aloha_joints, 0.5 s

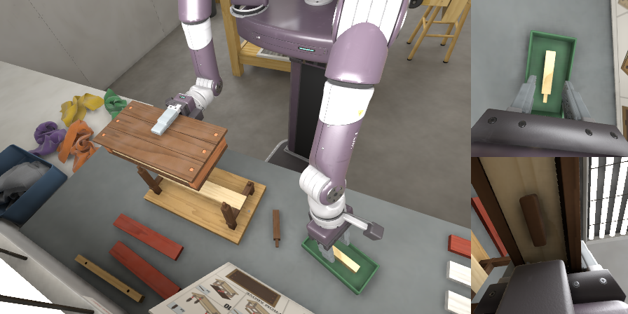R joints -12 40 51 85 3 -85 -90, 594 -84 234, 99 17 -1, 1 1 100, 65. L joints 13 74 -6 83 -42 26 -77, 538 369 54, 6 32 -95, 98 -20 0, 46. Torso joints 845. Base. Camera 772 357 680, -41 -45 -79, -60 79 -14
[0.230, 1.291, -0.099, 1.451, -0.731, 0.461, -1.351, 0.49, -0.212, 0.694, 0.883, 1.480, 0.047, -1.482, -1.579, 0.69, 0.845, 0.000, 0.000, 0.000]

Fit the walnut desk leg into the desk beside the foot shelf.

[0.098, 1.302, -0.140, 1.388, -0.183, 0.570, -2.261, 0.49, -0.213, 0.693, 0.885, 1.481, 0.047, -1.491, -1.579, 0.27, 0.845, 0.000, 0.000, 0.000]
